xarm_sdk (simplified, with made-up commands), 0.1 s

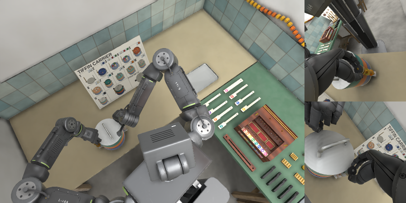R 394 -35 970, -12 -1 -99, 99 11 -12, 25, tips 11 20 104, 21 57 105, 5 58 105, -9 36 47, -18 35 43. L 423 134 970, 11 6 -99, 85 51 13, 25, tips 14 -19 105, 21 -57 106, 6 -57 106, -8 -36 47, -19 -36 42. Base. Camera 58 64 2026, 26 -26 -93, -71 -71 0
right.set_servo_cartesian([394.0, -34.9, 969.6, -173.0, 0.0, 96.2])
right.set_gripper_position(265)
right.move_thumb(11.4, 20.0, 104.4)
right.move_index(20.7, 57.3, 105.5)
right.move_middle(5.0, 58.2, 104.9)
right.move_ring(-8.5, 36.4, 47.0)
right.move_little(-18.2, 34.7, 43.0)
left.set_servo_cartesian([422.7, 133.8, 970.0, 172.8, 0.0, 121.0])
left.set_gripper_position(265)
left.move_thumb(13.7, -19.3, 104.7)
left.move_index(21.3, -56.7, 106.2)
left.move_middle(6.1, -57.4, 106.0)
left.move_ring(-8.2, -36.5, 47.1)
left.move_little(-18.6, -35.6, 42.3)
base.move(0.0, 0.0, 0.0)

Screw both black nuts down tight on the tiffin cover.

right.set_servo_cartesian([394.5, -35.1, 969.0, -173.0, 0.1, 96.2])
right.set_gripper_position(355)
right.move_thumb(11.4, 15.0, 104.4)
right.move_index(20.7, 63.3, 105.5)
right.move_middle(5.0, 63.2, 104.9)
right.move_ring(-8.5, 35.4, 49.0)
right.move_little(-17.7, 33.9, 43.7)
left.set_servo_cartesian([422.9, 134.0, 969.8, 172.7, 0.0, 121.1])
left.set_gripper_position(379)
left.move_thumb(12.7, -13.3, 104.7)
left.move_index(21.3, -65.7, 105.3)
left.move_middle(6.1, -64.4, 105.0)
left.move_ring(-8.2, -35.5, 49.1)
left.move_little(-18.6, -34.5, 44.3)
